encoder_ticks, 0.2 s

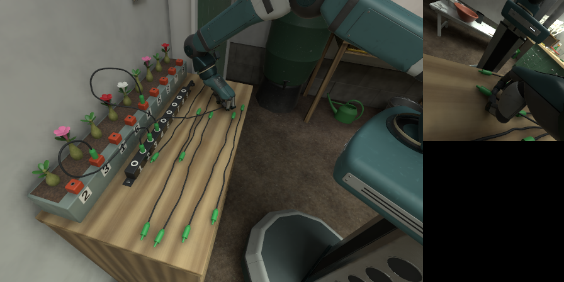R joints -16 66 64 88 -165, 548 115 846, 1 -16 -99, -100 -7 0, 0, tips 18 38 106, 19 52 108, 6 45 63. Torso joints 657. Base. Camera 112 580 1335, 50 -47 -72, -64 -77 6
1867,2794,2778,3051,169,0,18,38,106,19,52,108,6,45,63,657,0,0,2048

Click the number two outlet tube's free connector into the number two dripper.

1868,2794,2777,3051,168,0,19,44,102,20,45,104,6,45,62,657,0,0,2048
